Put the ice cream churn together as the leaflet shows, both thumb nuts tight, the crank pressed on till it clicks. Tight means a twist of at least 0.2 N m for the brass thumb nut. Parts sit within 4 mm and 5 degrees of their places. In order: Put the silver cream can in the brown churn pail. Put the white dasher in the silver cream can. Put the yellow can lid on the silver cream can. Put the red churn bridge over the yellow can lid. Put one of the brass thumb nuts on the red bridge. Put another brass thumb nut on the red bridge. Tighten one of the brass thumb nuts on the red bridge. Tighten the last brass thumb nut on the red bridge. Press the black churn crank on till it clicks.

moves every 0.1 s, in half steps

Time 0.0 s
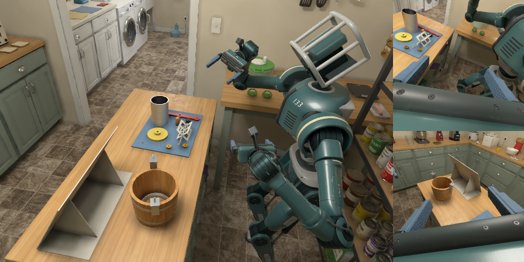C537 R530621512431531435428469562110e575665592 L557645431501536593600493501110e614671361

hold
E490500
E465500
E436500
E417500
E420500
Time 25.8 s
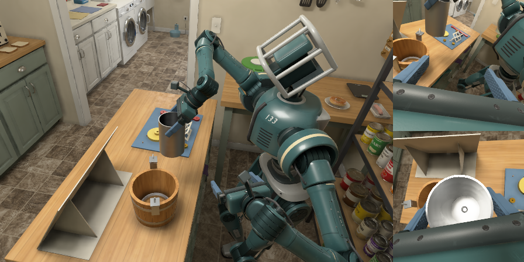C537 R483647449436577493489500599099e518592527 L537645386476536590596493528110e610671334

R547488438500498500500e506482437
R532492457
R518494476
R509496489
hold
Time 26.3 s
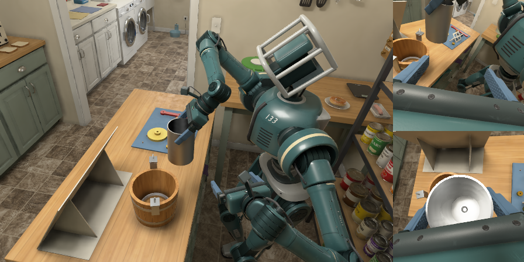C537 R491646438436577493488500599099e519590516 L537646386476536590596493528110e610671334

hold
R500498500
hold
R498500496
R482504483
R461508465
R441512447498500500500
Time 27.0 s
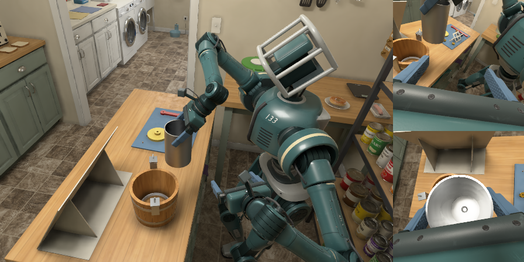C537 R487647435437577493488500599099e518591513 L537645386476536590596493528110e610671334

R430514438
R428526436
R432538440
R448562452
R465582469498500500500
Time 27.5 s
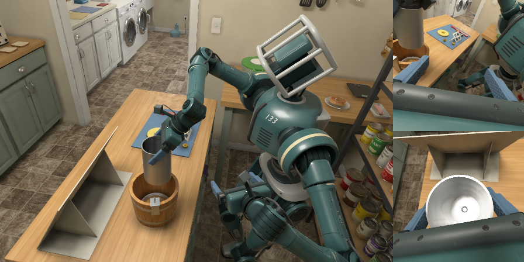C537 R469656420436577492488500599099e514602498 L537646386476536590596493528110e610671334

R484596483
R495600494e486542483
R502602500e489540485
R502600502
R502588500
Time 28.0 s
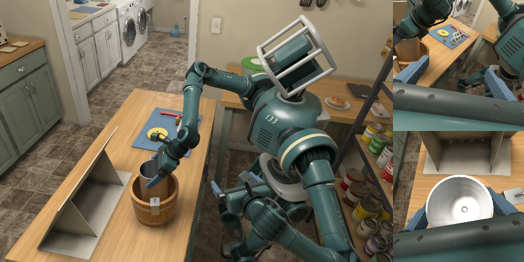C537 R467682418436576492488501599099e510614493 L537646386476536590596493528110e610671334

R502576502500500500500
R502558500
R502544500
R502524500
R502516498
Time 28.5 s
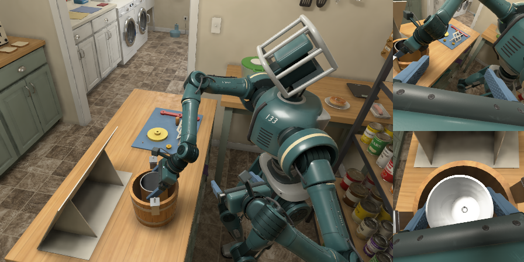C537 R467696418436576492488501599099e509622490 L537645386476536590596493528110e610671334

hold
hold
hold
R500500500498500498511
hold
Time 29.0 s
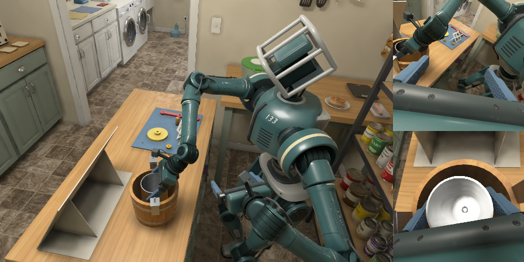C537 R467697418436576491488501599106e509622490 L537645386476536590596493528110e610671334

hold
R500502500500500500500
hold
hold
R500500502
hold
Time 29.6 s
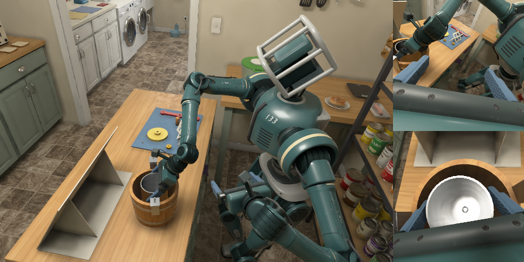C537 R467697418436576491488501599110e508623490 L537646386476536590596493528110e610671334

hold
R500472500502500498500
R502442502506498497500
R503416506510494495500
R506408518515490489460e510444523
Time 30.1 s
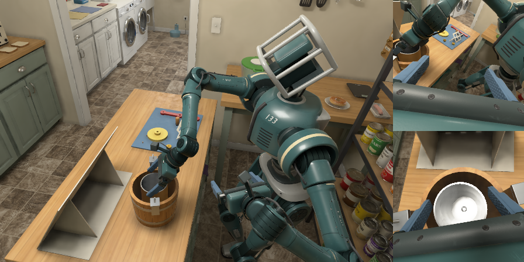C537 R468687418438578493486498599110e509617492 L537646386476536590596493528110e610671334

R508418543524482480460
R514442571534474471460
R518480593539470466460
R519510603539470464460
R520530607539468462460
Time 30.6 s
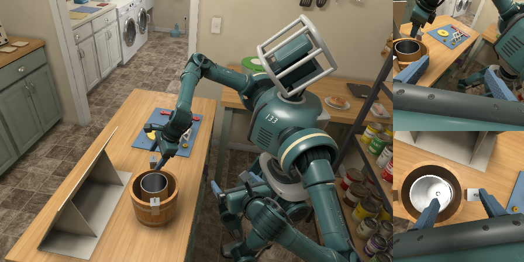C537 R471676437459591506462477590073e509609505 L537645386476536590596493528110e610671334

R518538609537468461460
R520544609534468459468
R520546607530468459500
R519548603528468457500
R519548603526468455500
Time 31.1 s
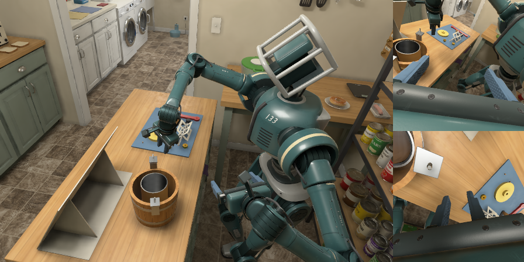C537 R476687465489596526430474566032e505615519 L537645386476536590596493528110e610671334

R519550601524468454500
R519550601520468452500
R519550599516468450500
R519548599513470449500e497538530
R519548599509472447500e499538530
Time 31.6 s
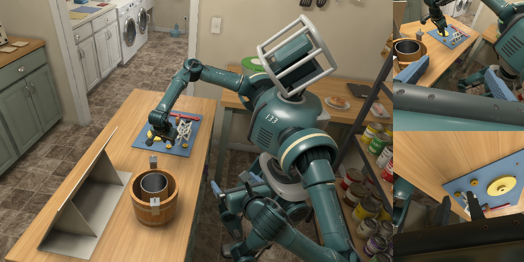C537 R482700491520588543408501540032e504625530 L537646386476536590596493528110e610671334

R519546595505474445500e498542526
R519548595503474446500
R518546591501476448500
R513534573502480458500
R508522549501486472500
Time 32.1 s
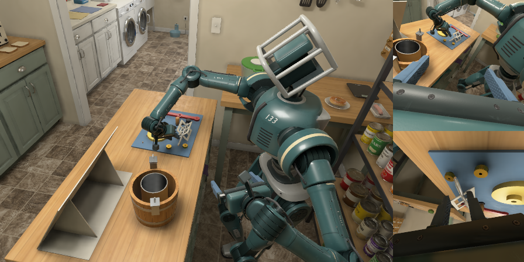C537 R486710513546572552411540522032e504637536 L537645386476536590596493528110e610671334

R504512528501492484500
R503506516501496492500
R501502506
R500502502
R500502500500500500500
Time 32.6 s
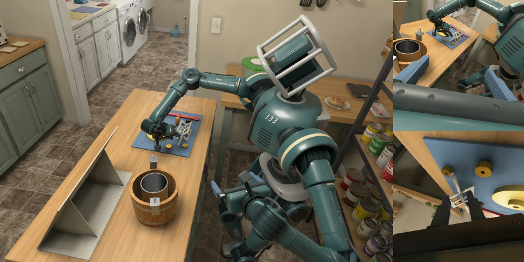C537 R487713519550566555415550517032e504639536 L537645386476536590596493528110e610671334

hold
hold
R512518505
R525536508
R531546505
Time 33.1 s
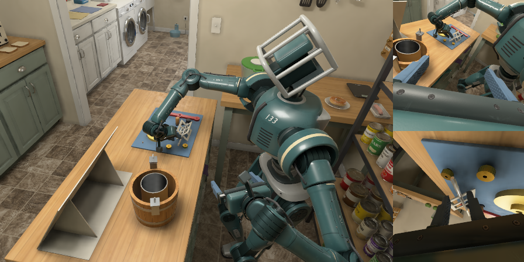C537 R490717520550566555415550517032e504641537 L537646386476536590596493528110e610671334

R526540498
R516526497
R506510499
hold
R500500500500500500468
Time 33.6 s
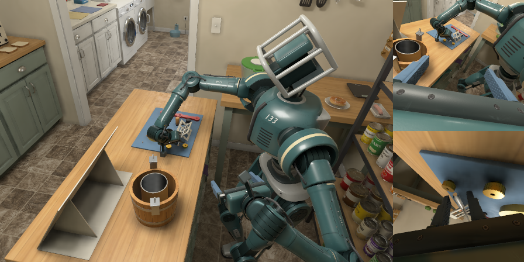C537 R493722520550566556415550517032e504643537 L537645386476536590596493528110e610671334

hold
hold
hold
hold
hold
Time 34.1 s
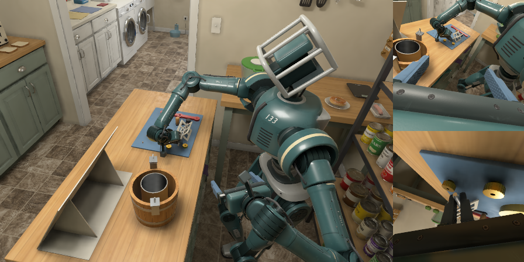C537 R493722520550566556415550517008e504643537 L537645386476536590596493528110e610671334

hold
hold
R486476503500500502500
R472450502501502506500
R463426493501506516500
R464416477504510526500
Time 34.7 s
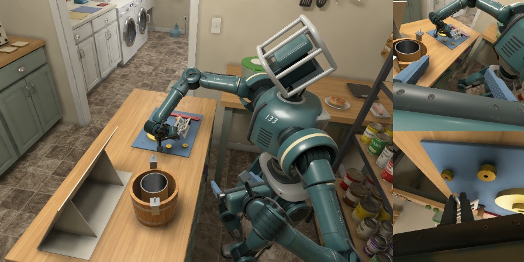C537 R489714519548569555413545519009e505638539 L537645386476536590596493528110e610671334

R474412454505516538500e506432499
R486418437504520548500e505430491
R492422428503522552500
R491422426503522552500
R492422428502522550500
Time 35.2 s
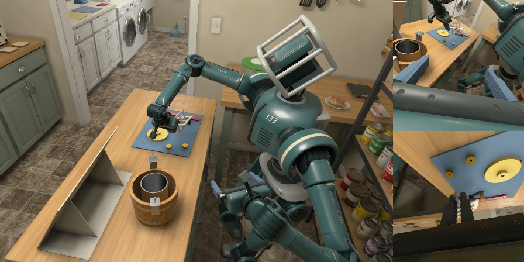C537 R484692504525583550407506536009e506621537 L537645386476536590596493528110e610671334

R491420426502522550500
R492420428500524550500
R491420426496526551500
R491422424490526547500
R491422424486526545500
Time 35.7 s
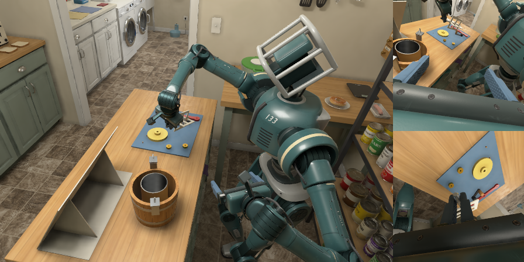C537 R481671484496589545423469556009e510607528 L537645386476536590596493528110e610671334

R491422426482526546500e523446466
R491420424480526546500
R491422422480526546500
R489426417478526546500
R486434411476526544500
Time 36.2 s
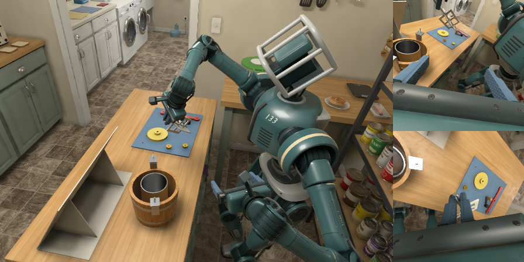C537 R479651464468589533456455578009e516594518 L537646386476536590596493528110e610671334

R485442405472526543500
R483452399470526541500
R481462395468526541500
R480474391465524539500
R480484391463522537500
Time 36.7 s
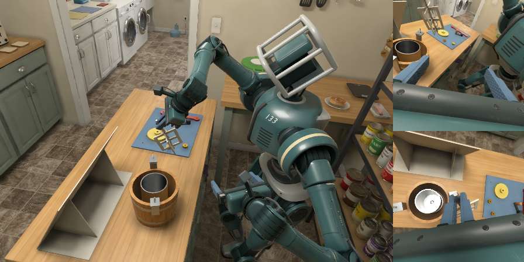C537 R474639437442579520492470595009e521590500 L537646386476536590596493528110e610671334

R481502397461520538500
R482522411463520535500
R487536443472514527500e510514457
R494540476483506516500
R498532496491502507500
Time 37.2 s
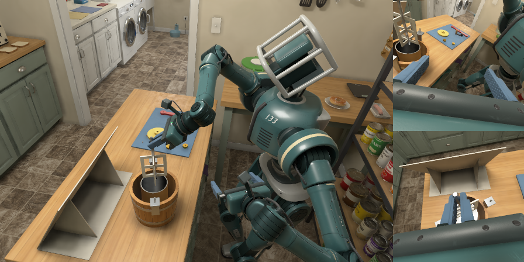C537 R470643418425566509509496600009e524594486 L537646386476536590596493528110e610671334

R498520502496502502500
R498510500
R500506500500500500500
hold
hold
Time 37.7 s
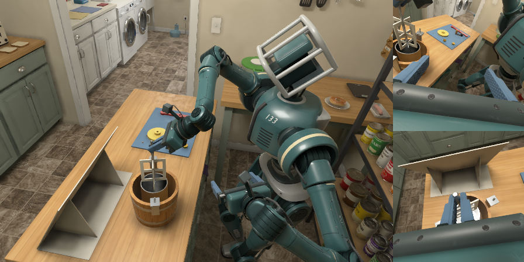C537 R470647418424564508510500599009e524595486 L537645386476536590596493528110e610671334

hold
hold
R502512500
R502528502
R502548502
R500562500
